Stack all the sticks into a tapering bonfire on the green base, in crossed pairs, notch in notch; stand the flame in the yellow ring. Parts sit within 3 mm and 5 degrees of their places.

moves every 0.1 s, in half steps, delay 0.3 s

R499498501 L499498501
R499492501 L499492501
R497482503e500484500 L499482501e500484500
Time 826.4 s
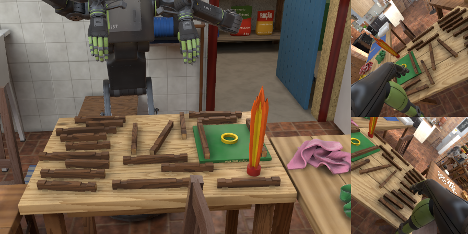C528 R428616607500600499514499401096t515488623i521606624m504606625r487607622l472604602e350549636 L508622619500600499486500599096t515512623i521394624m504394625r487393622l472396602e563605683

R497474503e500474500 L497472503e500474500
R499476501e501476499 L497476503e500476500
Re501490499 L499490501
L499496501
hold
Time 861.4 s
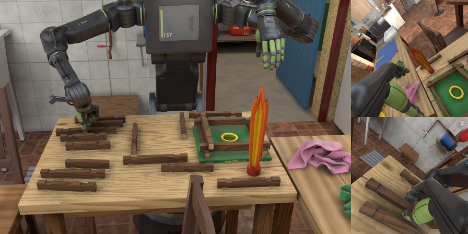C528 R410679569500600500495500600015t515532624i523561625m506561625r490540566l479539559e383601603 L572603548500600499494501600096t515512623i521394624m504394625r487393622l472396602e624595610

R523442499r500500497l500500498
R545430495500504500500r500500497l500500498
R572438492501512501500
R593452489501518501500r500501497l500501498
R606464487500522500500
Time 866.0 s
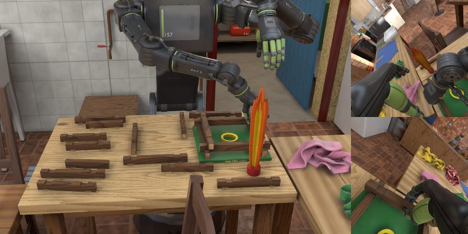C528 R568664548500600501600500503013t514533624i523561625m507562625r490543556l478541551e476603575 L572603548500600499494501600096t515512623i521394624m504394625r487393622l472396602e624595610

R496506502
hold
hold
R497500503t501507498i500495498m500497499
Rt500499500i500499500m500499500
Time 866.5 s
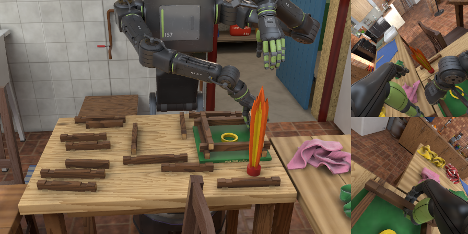C528 R568667548499600501600501502013t514533624i523561625m507562625r490543556l478541551e477605575 L572603548500600499494501600096t515512623i521394624m504394625r487393622l472396602e624595610

Rt500498500i500502500m500502500
Rt500496500i499504500m500504500
R496498502t500495500i500507500m500506500r500499502l500499501
R497492503t500498500i500503500m500502500r500498504l501498502
R497474503t501496500i501504500m500504500r500499503l501498505
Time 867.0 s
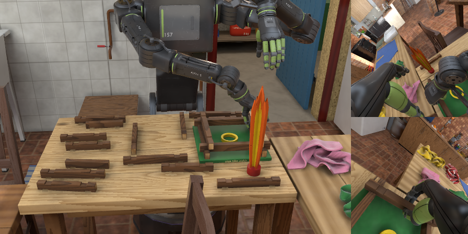C528 R568667548499600501600501502016t514531624i523562625m507562625r490543556l478541551e477605575 L572603548500600499494501600096t515512623i521394624m504394625r487393622l472396602e624595610

R496456502500498500500t501497500r500497504
R486452506497486500500r500499505
R474460511496474499500i500501500l500500502
R461470516496466499500r500501503l500500502
R453480522496464499500r500500502
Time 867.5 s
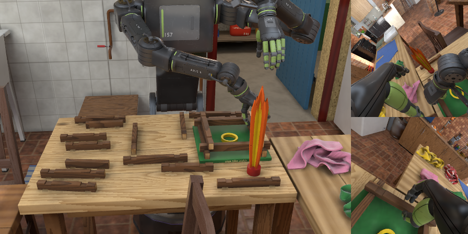C528 R568663548499600501600501502027t515526624i524568625m507569625r490541560l479539555e476603574 L572603548500600499494501600096t515512623i521394624m504394625r487393622l472396602e624595610

R446490530494464497500r500500502l500500502e455500487
R447496533494464497500
R450500535494462497500l500500502
R453502541496462499500
R456506544496464499500l501500501
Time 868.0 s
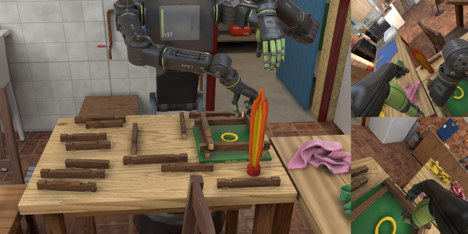C528 R558656553501600496595500532029t515525624i524569625m507569625r490540565l478539558e465601571 L572603548499600499494501600096t515512623i521394624m504394625r487393622l472396602e624595610

R459510546496464496500
R462512549496464496500
R466512550496464496500
R472514553497462497500e487510502
R479518554498462496500e495510503
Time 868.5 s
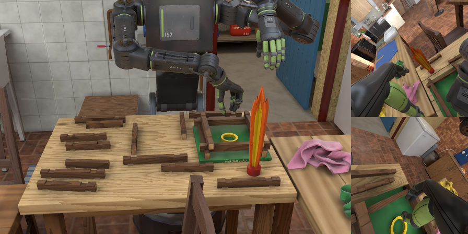C528 R546658563506599492578501562029t515525624i524569625m507569625r490540566l479539560e454605570 L572603548499600499494501600096t515512623i521394624m504394625r487393622l472396602e624595610

R483518555497464495500
R486518557497464495500
R489518557498464496500
R495518557498464496500
R499518558498464493500
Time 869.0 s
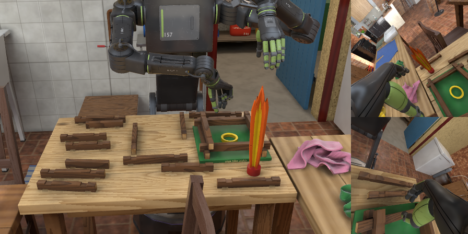C528 R539662577513599491552501586029t515525624i524569625m507569625r490540566l479539560e450608571 L572603548499600499494501600096t515512623i521394624m504394625r487393622l472396602e624595610

R500518557498464493500
R500514551500468494500
R498510544500472497500e521504503
R496504534500480497500
R496500523500486497500
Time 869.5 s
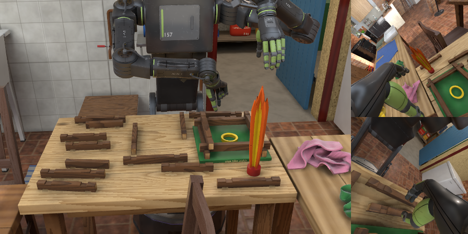C528 R539668593521598495520501598029t515525624i524569625m507569625r490540566l479539560e454614573 L572603548500600499494501600096t515512623i521394624m504394625r487393622l472396602e624595610

R495500512
R496500504500498500500
hold
hold
R500518500
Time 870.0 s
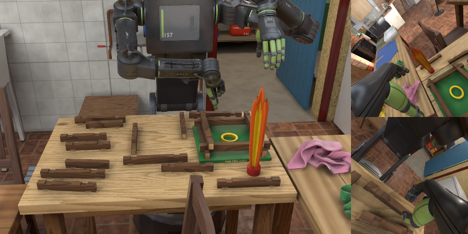C528 R539670600524597499503500600029t515525624i524569625m507570625r490540566l479539560e457615573 L572603548500600499494501600096t515512623i521394624m504394625r487393622l472396602e624595610

R504538498
R503542500
R499534501t500505500i500495500m499494500
R499524501500500497500t500501500i500498500m499499500
R499514501t500506499i500497499m500497499r500500499l500500499
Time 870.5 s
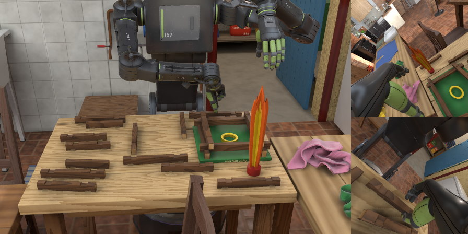C528 R539675600523597499503500600029t515525624i524569625m507570625r490540566l479539560e458617574 L572603548500600499494501600096t515512623i521394624m504394625r487393622l472396602e624595610

R497506500t500503500i500495500m500495500r500501500l500499500
Ri500496500m500496500r500500501l500499500e502508504
Rm500496501r500500501l500500501
Rt500502500i500495500m500495500l500501500
Rt500503500
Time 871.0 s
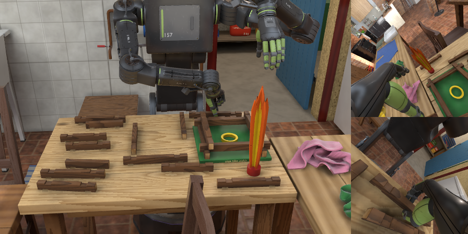C528 R539681600524597499502500600019t515530624i524564625m506564625r490540566l479539559e458621576 L572603548500600499494501600096t515512623i521394624m504394625r487393622l472396602e624595610

R499496501t500499500i500498500m500499500
R499480501t500507498i499499499m500498498r500500499l500500499
R497462500t501514496i499496498m500495497r500500497l501500497
R499442489499498501500t502518495i499494498m500493497
R504426471500496503500t501516495r500500497
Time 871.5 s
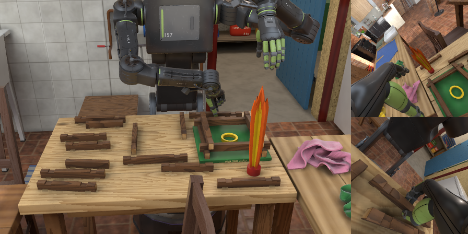C528 R539680600524597499502500600016t515529624i524560626m506561626r490540567l478539560e458622577 L572603548500600499494501600096t515512623i521394624m504394625r487393622l472396602e624595610

R510426450500494503500i499492497m499492497r500500497l501500498
R515436430500494503500r500500497l501500498
R517448416499494501500m499491496r500500497l500500498e539454492
R518462411500494500500r500500497l500500498e545458498
R515478417500496500500
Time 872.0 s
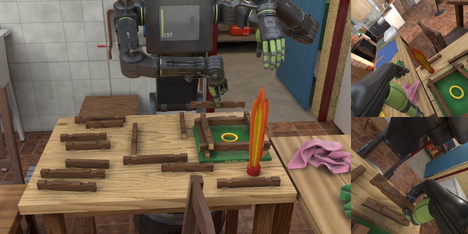C528 R541663591523597500499500600013t515533624i524561625m506561625r490540562l479539556e460614573 L572603548500600499494501600096t515512623i521394624m504394625r487393622l472396602e624595610

R513494431499498501500m500492497r500501497l500501498
R509508454
R503516476
R498512490r499501499l500501499
hold
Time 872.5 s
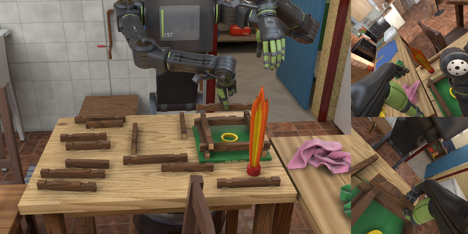C528 R546657570522598502495499600013t515532624i524560625m507560625r490540558l479540553e471605573 L572603548500600499494500600096t515512623i521394624m504394625r487393622l472396602e624595610

hold
Rr500501499l500501499
hold
R497500503500498497500
R496504504500498494500
R496508504
R497510503
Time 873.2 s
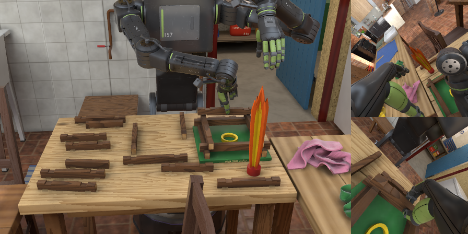C528 R546659567522598501496500600013t515532624i524560625m507560625r490542556l478542551e474605574 L572603548500600499494501600096t515512623i521394624m504394625r487393622l472396602e624595610

R499510501
R500510503
hold
hold
hold
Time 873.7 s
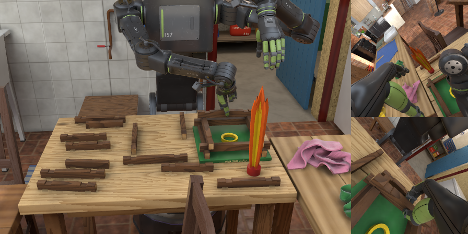C528 R546662568524597501495500600013t515532624i524560625m507560625r490542556l478542551e473607575 L572603548500600499494501600096t515512623i521394624m504394625r487393622l472396602e624595610

R496500502t501508498i499496499m499496498
Rt501500500i500499500m500499500
Rt500498500i500502500m500502500
Rt500496500i500504500m501505500
R499498501t500494500i500508500m500509500r500499502l500499501
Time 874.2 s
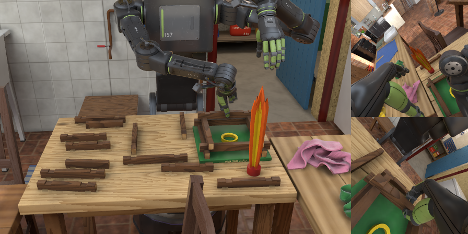C528 R546663568524597501495500600014t515532624i524560625m507560625r490542556l478542551e474608575 L572603548500600499494501600096t515512623i521394624m504394625r487393622l472396602e624595610

R499492501t500494500r500497503l501498505
R497474503t500497500r500499506l500499503
R495458503r500499504l501499506
R487460502500512500500r500500503l500499504
R475468501500526503500r500500502
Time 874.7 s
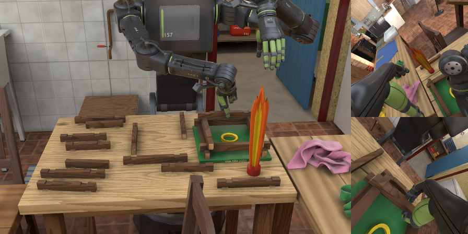C528 R546662568524597501495500600029t515525624i524568625m507569625r490540559l478540554e474607575 L572603548500600499494501600096t515512623i521394624m504394625r487393622l472396602e624595610

R456476501502534504500r500500502l500499502e427492480
R443482500502536504500r500500502e415488481
R433486499502536504500r500500502l501500501e407492487
R428488500502538504500r500500502
R423492499502536504500
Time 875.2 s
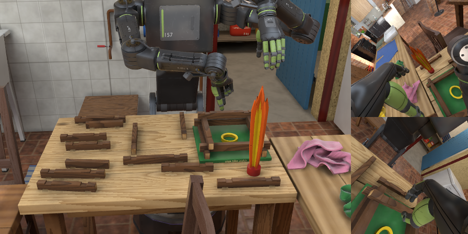C528 R539654567521598497514500599030t515525624i524569625m507570625r490540564l478539559e463605571 L572603548499600499494501600096t515512623i521394624m504394625r487393622l472396602e624595610

R421494499503536503500
R419496497503536503500
R418496496502536504500e406492521
R415498496502536504500e407486526
R412498496503538503500
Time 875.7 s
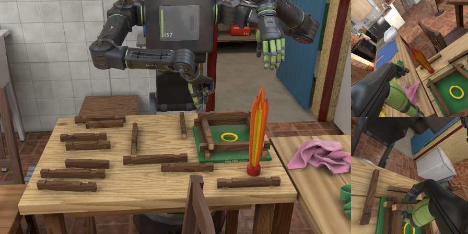C528 R519652566516598491547500588030t515525624i524569625m507570625r490540566l479539559e435604570 L572603548499600499494501600096t515512623i521394624m504394625r487393622l472396602e624595610

R412500496504538504500
R415500496504536504500
R415500496503536503500
R415500496503536503500e422486557
R413502495504536501500e432484558
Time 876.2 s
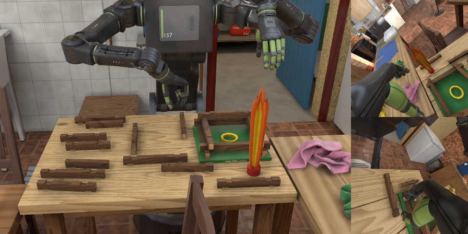C528 R495652565509599489575501566030t515525624i524569625m507570625r490540566l479539559e409602579 L572603548500600499494501600096t515512623i521394624m504394625r487393622l472396602e624595610

R416502495504536501500
R415502496504536504500
R418502496504536504500
R419502495504536501500
R420504496504536501500
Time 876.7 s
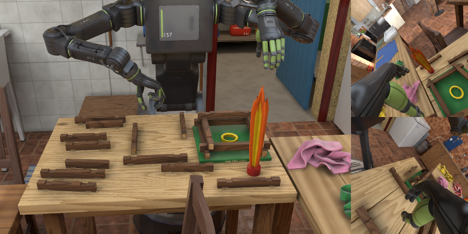C528 R472653563504599490593500536030t515525624i524569625m507570625r490540566l479539559e389599595 L572603548500600499494501600096t515512623i521394624m504394625r487393622l472396602e624595611

R420504496504536501500
R423502496503538500500
R426502496503538500500
R426502496506536500500
R426504496506536500500
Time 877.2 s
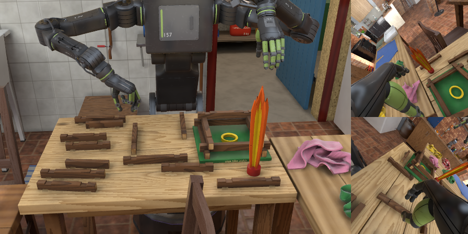C528 R449654561500600494600500503030t515525624i524569625m507570625r490540566l479539559e376595613 L572603548500600499494501600096t515512623i521394624m504394625r487393622l472396602e624595611

R429502495503536500500
R436500496503532500500
R445500499503528500500
R457500497503520500500
R469500499503514500500
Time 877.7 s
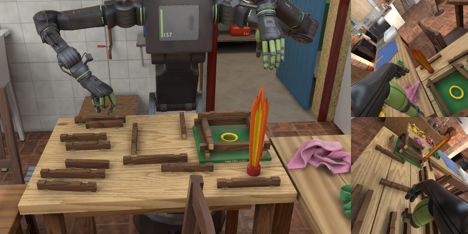C528 R429655560499600498595500468030t515525624i524569625m507570625r490540566l479539559e370591628 L572603548500600499494501600096t515512623i521394624m504394625r487393622l472396602e624595610

R484498499500508500500
R496498502
hold
hold
hold
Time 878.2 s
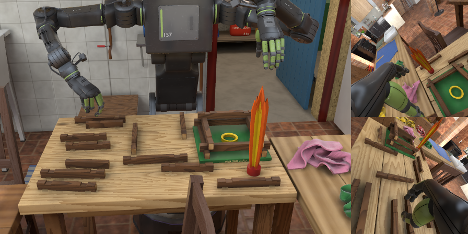C528 R420655559500600500589500455030t515525624i524569625m507570625r490540566l479539559e369588634 L572603548500600499494501600096t515512623i521394624m504394625r487393622l472396602e624595610

hold
R504498501
hold
hold
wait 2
Li501500500r500508501l500501501
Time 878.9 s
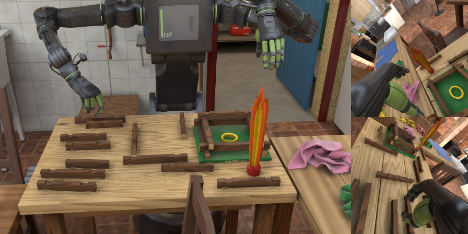C528 R421655559500600500589500455030t515525624i524569625m507570625r490540566l479539559e369588634 L572603548500600499494501600096t515512623i521394624m504394625r487393622l472396602e624595610

Li502500500m501500500r500538496l502520507
Lm502500500r502563471l505552499
Li502500500r502555450l507563472
Lr502529450l505544452
Lr501506471l502515459
Ll500500480
hold
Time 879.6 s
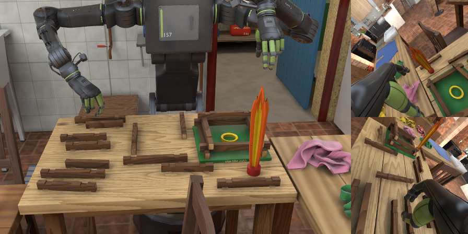C528 R421655559500600500589500455030t515525624i524569625m507570625r490540566l479539559e369588634 L572603548500600499494501600096t515512623i523395624m506394625r489459585l478456591e624595610

L493500499t500489501i500515501m500512500r500500499l501500498
L476502494t500488501
L454508488t500487501i500513500m500512500
L431518481t500488500i500510500m500512500
L417528476t500487500i500512500m500512500e459496447
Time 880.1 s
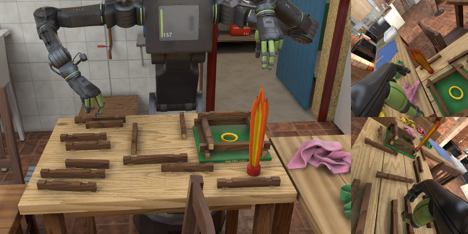C528 R421655560500600500589500455030t515525624i524569625m507570625r490540566l479539559e369588634 L570603548500600499494501600091t515507624i524403626m506400625r490460567l479461560e623595610

L412536475t500488500i500512500m500512500e453494447
L414540476t500489500i500511500m500512500
L414546476t500489500i500511500m500512500
L417552476t500490500i500505500m500511500
L418556478t500492500i500504500m500505500
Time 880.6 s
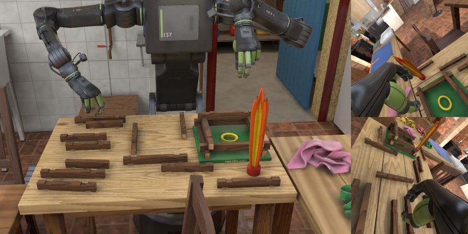C528 R421655559500600500589500455030t515525624i524569625m507570625r490540566l479539559e369588634 L550611541500600500494500600053t515488624i524422625m506418625r490460567l479461560e613596597

L422558479t500497500i500502500m500503500
R503496503 L425560479t500501500
L425562479497502500500t500494499i499505499m500505499r500499498l500500499e438526477
L427564480t500499500i500500499m501501500r500500499l500500499e439524481
L428566481i500499500l500499500
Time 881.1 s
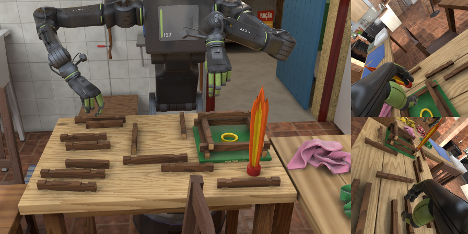C528 R421656559500600500589500455030t515525624i524569625m507570625r490540566l479539559e369588634 L527626534500600500494500600032t515477624i524430626m506430625r490460567l479461560e595603585

L429568480m500498500r500500501l500500501
L431570481
L431570481
L432570480
L434570481
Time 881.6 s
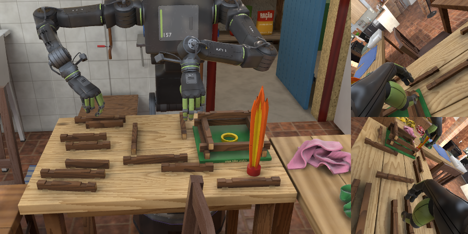C528 R421655559500600500589500455030t515525624i524569625m507570625r490540566l479539559e369588634 L507645528500600500494500600030t515476624i524430625m506431625r490460566l478461560e578611580

L435562482e428516503
L442552483e432504501
L451536486e443490497
L463520488e454478494
L477506493e470480495
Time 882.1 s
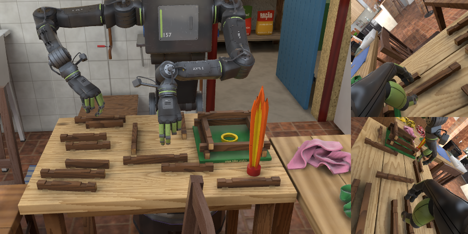C528 R421655559500600500589500455030t515525624i524569625m507570625r490540566l479539559e369588634 L488664522500600500494500600031t515476624i524430625m506431625r490460566l478461560e558618580

hold
L501498501
hold
hold
L501516501500498500500
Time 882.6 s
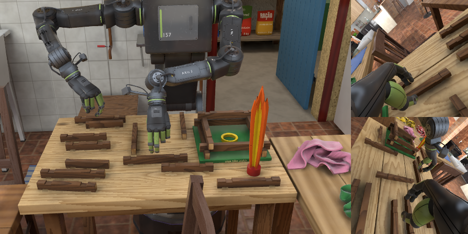C528 R421655559500600500589500455030t515525624i524569625m507570625r490540566l479539559e369588634 L480668519500600500494500600031t515476624i524430625m506431625r490460566l478461560e548615579

L501536501501498501500
L501540501
L501534501t500493500i500506500m500505500
L502524504t500497500i500502500m500501500
L503514503t501492498i500503499m500503499r500500499l501500499
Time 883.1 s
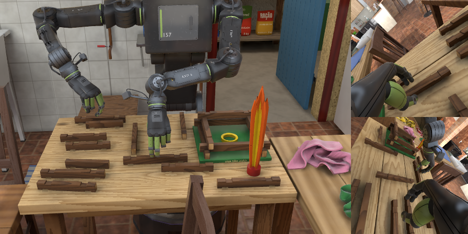C528 R421655559500600500589500455030t515525624i524569625m507570625r490540566l479539559e369588634 L480674519500600501493499600031t515476624i524430625m506431625r490460566l478461560e548617579

Lt500495500i500505500m500504500
Lt500496500i500504500
hold
Lt500502500i499500500m500504500r500500501
Lt499500500i500501500m501500500
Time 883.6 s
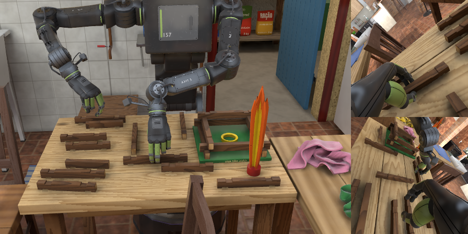C528 R421655559500600500589500455030t515525624i524569625m507570625r490540566l479539559e369588634 L480679519499600501493499600018t515468624i524436625m506435625r490460566l479461559e546619581

L501496501t500493498i500504499m500502499r500500499
L501482501t501485496i499507498m500504498r500500497l500500498
L503460503t502483495i499508498m499507497
L511434502m500508497r500500497l501500497e519466482
L526416504i499509497m500509496r500500497e534454477
L551416509l501499497e558458480
